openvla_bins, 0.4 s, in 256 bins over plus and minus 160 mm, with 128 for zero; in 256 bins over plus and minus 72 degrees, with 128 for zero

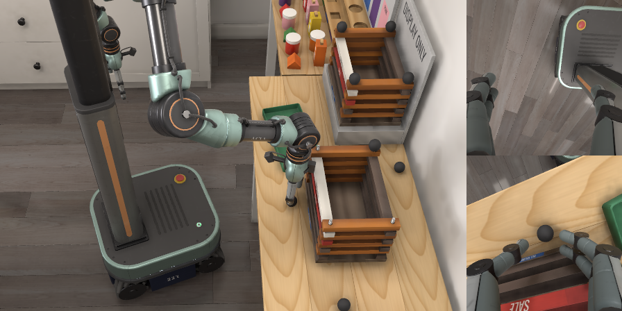R 158 95 1460, 0 64 77, 27 -74 62, 42, tips 0 -30 145, 12 28 146, -12 29 147. L -417 -267 1993, -1 64 77, 36 72 -59, 126, tips 0 75 145, 12 -74 147, -12 -74 147. Base. Camera 2044, 1 -64 -77

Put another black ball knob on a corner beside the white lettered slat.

128 139 140 128 127 127 86 128 128 128 128 128 128 128 128 128 128 128 128 128 128 128 255 128 128 128 128 128 128 128 128 128 128 128 128
